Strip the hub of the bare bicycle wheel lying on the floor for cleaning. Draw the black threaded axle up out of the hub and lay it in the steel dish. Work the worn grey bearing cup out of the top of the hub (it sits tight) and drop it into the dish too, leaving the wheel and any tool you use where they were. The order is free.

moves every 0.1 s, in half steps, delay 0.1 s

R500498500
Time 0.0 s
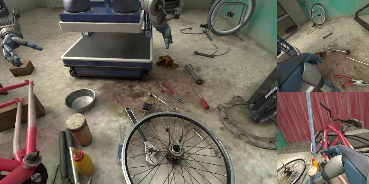C541 R398561371587542476475496403081t513490603i518589604m503590605r489590602e365465414 L539574421528593476466486407081t513510603i518411604m503411605r489410602e516447410

L498500501498498501500
L491508500495490503500
L478520498489474508500
L464534492481456515500
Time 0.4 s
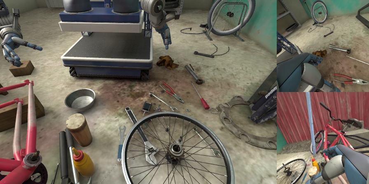C541 R398561371588542476475496403081t513490603i518589604m503590605r489590602e365465414 L537576420527593475471483406081t513510603i518411604m503411605r489410602e517448410

L450546484473438522500
L438552470469422526500e553530505
L430552452463406529500e563536511
L428548430461392533500
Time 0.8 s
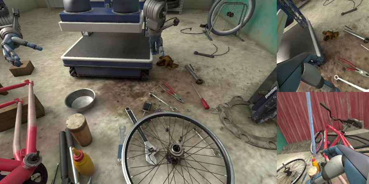C541 R398561371588542476475496403081t513490603i518589604m503590605r489590602e365465414 L525586415526592470524463410081t513510603i518411604m503411605r489410602e524453409

L432540409461380537500
L446526388463370541500
L468512374462366543500
L495496366463366545500
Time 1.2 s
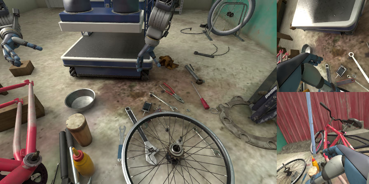C541 R398561371588542476475496403081t513490603i518589604m503590605r489590602e365465414 L512594394530591470591464480081t513510603i518411604m503411605r489410602e539462413

L524484368466368546500
L551476381469376547500e566552550
L571470400468388542500e561550553
L579470420471402539500
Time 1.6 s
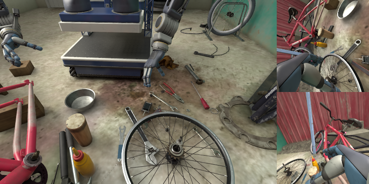C541 R398561371588542476475496403081t513490603i518589604m503590605r489590602e365465414 L519590367524594475572500570081t513510603i518411604m503411605r489410602e552473421

L576472443476418531500
L567478464481436524500
L546486480486458517500
L525492491492478507500
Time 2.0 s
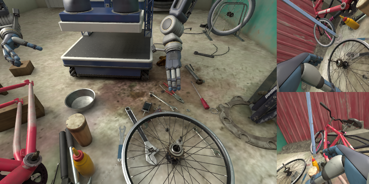C541 R398561371588542476475496403081t513490603i518589604m503590605r489590602e365465414 L533585356519594472521524595081t513510603i518411604m503411605r489410602e560479429

L508496498
hold
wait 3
L498496501
hold
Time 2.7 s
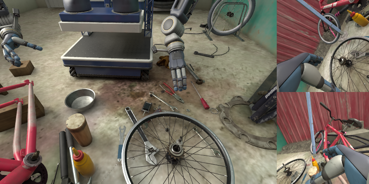C541 R398561371587542476475496403081t513490603i518589604m503590605r489590602e365465414 L535585355519594471515526595081t513510603i518411604m503411605r489410602e561481430

hold
hold
R485492501498504501500 L500500491t500491501i500509501m500509500r500510500e503508501
R470484503496508500500 L500502479t500489501i500512501m500512500r500512500e500510491
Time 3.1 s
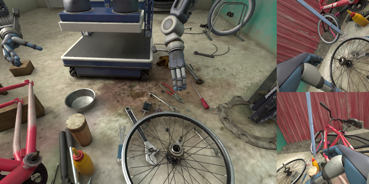C541 R397561371587542475475496403081t513490603i518589604m503590605r489590602e365465414 L535585355519594471515526595081t513510603i518411604m503411605r489410602e561480430

R447478506494514501500 L498504467t500487501i500513501m500512500r500512500
R430474509494520501500 L497504454t500488500i500511500m500512500r500512500
R417476518494524501500 L498506442t500489500i500511500m500512500r500512500
R411480526494524501500 L498508435t500497500i500500499m500501500r500505500
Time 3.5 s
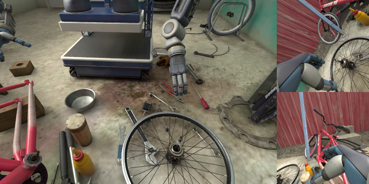C541 R384556372583541463463492407081t513490603i518589604m503590605r489590602e362462419 L535586347519594472515526595054t513494605i518428606m503427605r490427602e559482426

R411484533496524502500 L497510431t501486498i500506499m500504499r500505500
R411486537496526502500 L497512431t500496500i500503500m500504500
R414486543496526502500 L497516431i500504500e481534460
R419488547498526501500 L498522433t500492499i500506500m500503500e478538460
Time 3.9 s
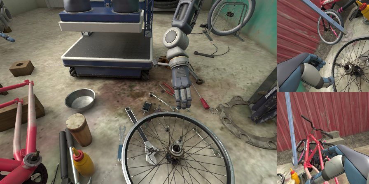C541 R365553379574541447446488416081t513490603i518589604m503590605r489590602e355460428 L534589331519594472515526595039t513485604i518434605m503433605r490433602e554486416

R420488550498526501500 L498526437t500501500i500501500m500501500e475538459
R422490554498524501500 L496530443i500499500e477544462
R430490555498522501500 L499532453e481544469
R441492551498520501500 L498528462
